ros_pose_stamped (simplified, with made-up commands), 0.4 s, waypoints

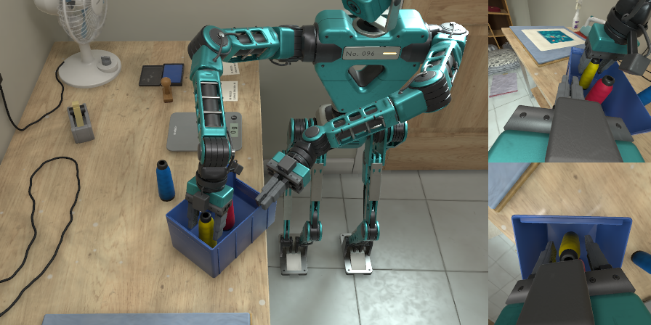R 574 -445 89, 24 -14 -96, -50 -87 0, 58. L 531 -309 131, 72 -65 -24, -66 -75 0, 7. Camera 1315 -357 1075, -69 0 -72, 1 100 0
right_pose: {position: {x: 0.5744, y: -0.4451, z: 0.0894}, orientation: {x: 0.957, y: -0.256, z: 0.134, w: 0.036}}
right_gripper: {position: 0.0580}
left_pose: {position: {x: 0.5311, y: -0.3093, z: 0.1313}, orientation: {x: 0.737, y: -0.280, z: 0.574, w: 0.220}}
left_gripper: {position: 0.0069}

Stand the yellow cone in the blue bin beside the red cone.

right_pose: {position: {x: 0.5743, y: -0.4425, z: 0.1282}, orientation: {x: 0.957, y: -0.256, z: 0.134, w: 0.036}}
left_pose: {position: {x: 0.5310, y: -0.3091, z: 0.1314}, orientation: {x: 0.737, y: -0.280, z: 0.575, w: 0.220}}
left_gripper: {position: 0.0399}
